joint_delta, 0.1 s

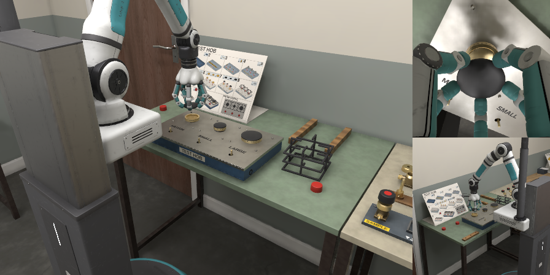R joints -10 20 122 -1 38 119, 488 75 132, 0 -1 -100, -32 -95 1, 55, tips 0 -35 146, 33 -10 146, 20 29 146, -22 29 146, -34 -12 146. Torso joints 695. Base. Camera -418 -760 632, 68 57 -47, 63 -77 -3

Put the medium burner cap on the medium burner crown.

R501532503500464499485t500507498i491502497m494493497r505492497l508503497 B500500500
